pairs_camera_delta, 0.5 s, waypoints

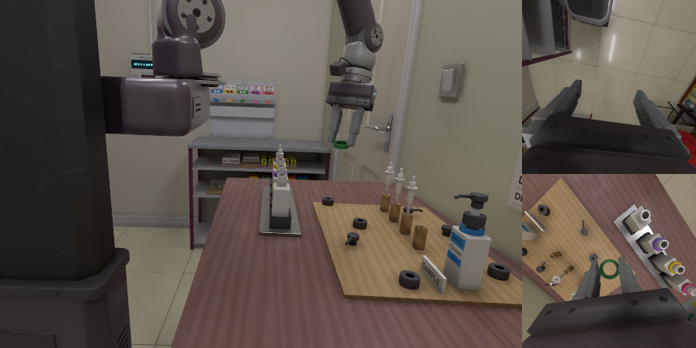R 182 -78 727, -20 98 8, -86 -21 47, 34. L -568 -234 963, -4 97 25, -100 -3 -2, 94. Base. Camera 310, 4 -97 -25

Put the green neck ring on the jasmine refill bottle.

R: position x=-118 y=+35 z=-10 rotation rx=-9.8 ry=+29.1 rz=+14.0 grip=-6 | L: position x=-1 y=+0 z=+0 | base forward=+0 left=+0 turn_left=+0.0
